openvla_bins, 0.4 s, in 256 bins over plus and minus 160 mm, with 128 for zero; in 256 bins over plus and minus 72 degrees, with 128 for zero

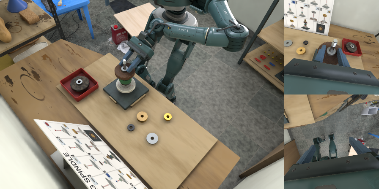R -213 -476 1038, -3 56 83, -75 -56 35, 110. L -69 -119 889, -64 76 7, -68 -62 39, 38. Base. Camera 857, 3 -56 -83

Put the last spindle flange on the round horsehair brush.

128 128 128 128 128 128 255 166 116 114 128 127 127 166 128 128 128
